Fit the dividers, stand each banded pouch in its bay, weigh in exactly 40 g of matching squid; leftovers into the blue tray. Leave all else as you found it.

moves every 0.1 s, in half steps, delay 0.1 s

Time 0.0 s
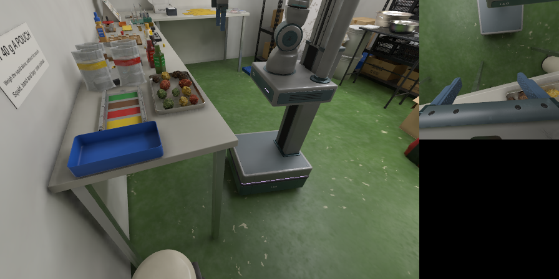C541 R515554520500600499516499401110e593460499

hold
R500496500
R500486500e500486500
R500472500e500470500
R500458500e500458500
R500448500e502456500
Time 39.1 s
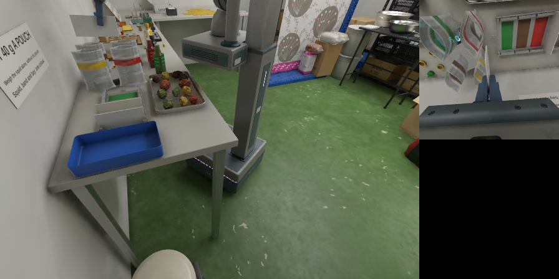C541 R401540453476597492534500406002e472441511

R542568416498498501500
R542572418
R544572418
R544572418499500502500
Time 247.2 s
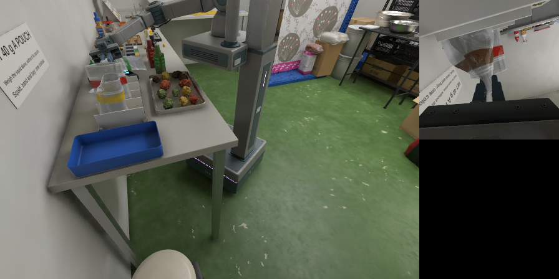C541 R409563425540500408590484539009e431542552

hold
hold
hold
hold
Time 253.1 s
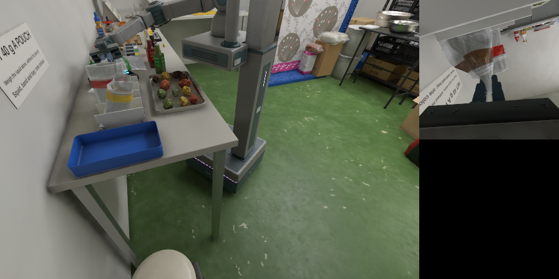C541 R409563425540500408590484539010e431542551

hold
hold
hold
hold
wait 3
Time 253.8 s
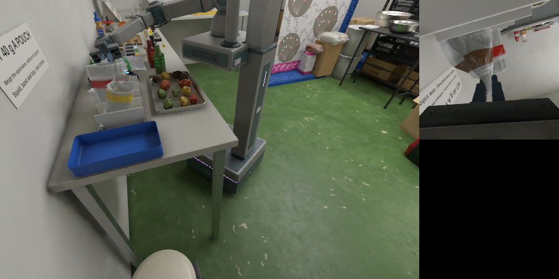C541 R409563425540500408590484539010e431542552

hold
hold
hold
hold
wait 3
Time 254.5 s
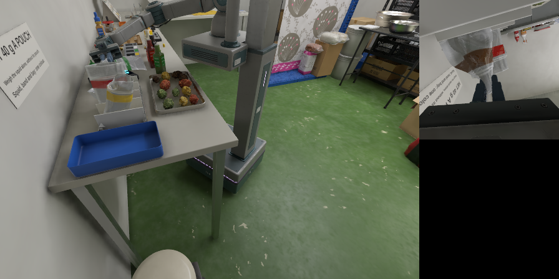C541 R409563425540500408590484539010e431542551

hold
hold
hold
hold
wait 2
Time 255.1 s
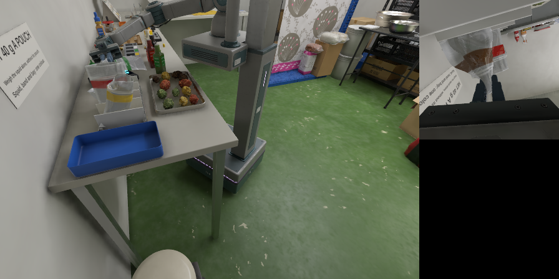C541 R409563425540500408590484539009e431542551

hold
hold
hold
hold
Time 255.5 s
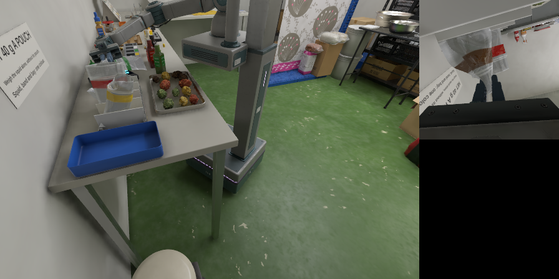C541 R409563425540500408590484539009e431542551

hold
hold
hold
hold
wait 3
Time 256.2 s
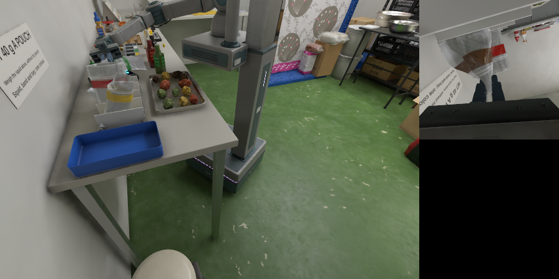C541 R409563425540500408590484539009e431542552

hold
hold
hold
hold
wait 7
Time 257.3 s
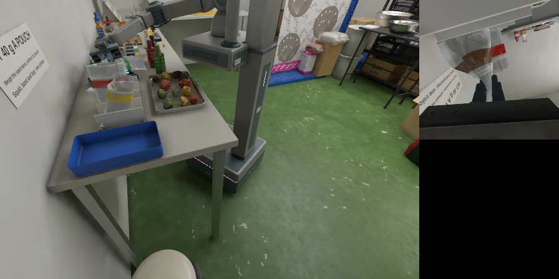C541 R409563425540500408590484539009e431542551

hold
hold
hold
hold
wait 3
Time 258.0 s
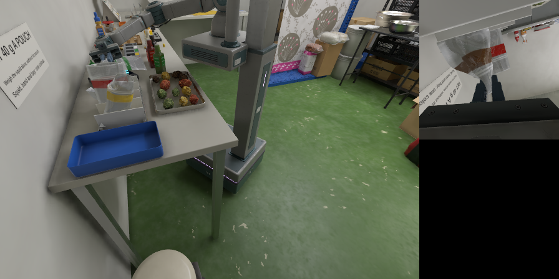C541 R409563425540500408590484539009e431542551

hold
hold
hold
hold
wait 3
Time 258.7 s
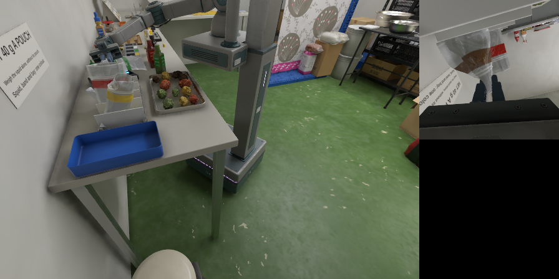C541 R409563425540500408590484539009e431542552

hold
hold
hold
hold
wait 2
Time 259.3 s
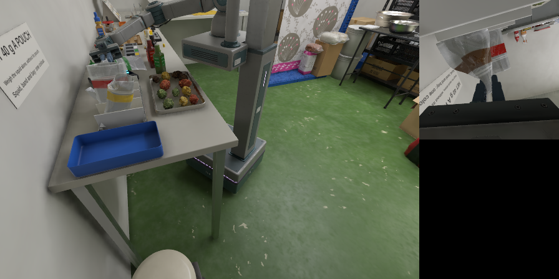C541 R409563425540500408590484539009e431542551

hold
hold
hold
hold
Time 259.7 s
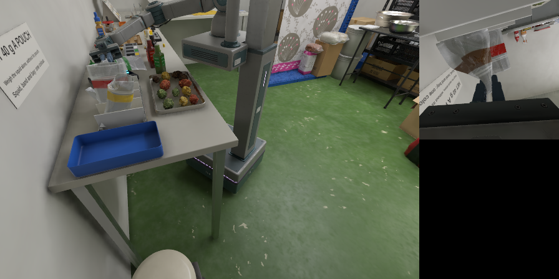C541 R409563425540500408590484539009e431542551

hold
hold
hold
hold
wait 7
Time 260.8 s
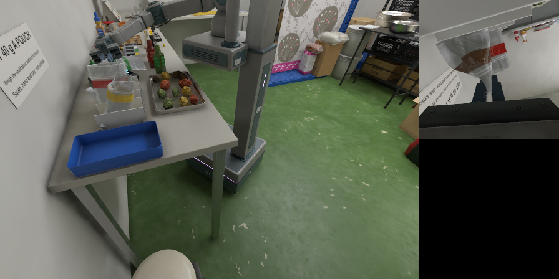C541 R409563425540500408590484539009e431542552

hold
hold
hold
hold
R496502522493500496500
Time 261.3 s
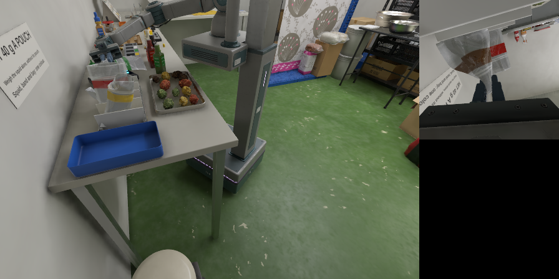C541 R409563425540500408590484539009e431542551

R494504540485500494500
R493504535
hold
hold
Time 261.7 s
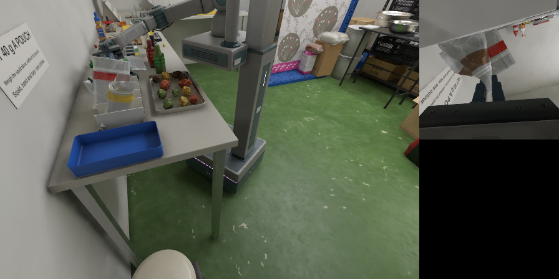C541 R408563431540493408590484540010e433547555

hold
hold
hold
hold
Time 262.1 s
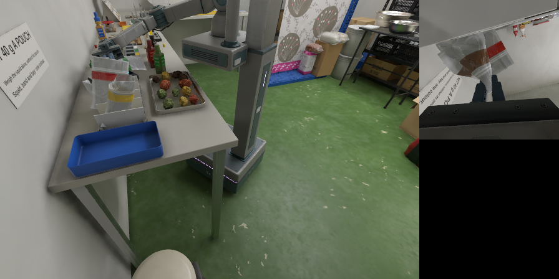C541 R408563430540493409590484540010e433547555

hold
hold
hold
hold
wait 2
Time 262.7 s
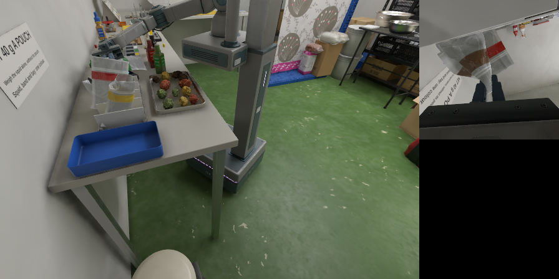C541 R408563430540493409590484540010e433547555

hold
hold
hold
hold
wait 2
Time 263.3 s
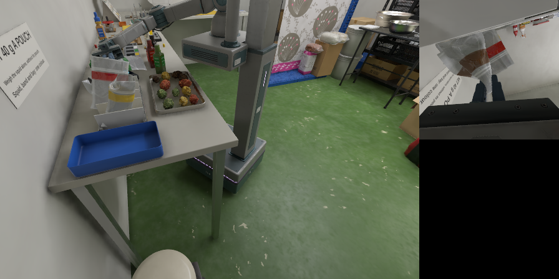C541 R408563430540493409590484540010e433547555

hold
hold
hold
hold
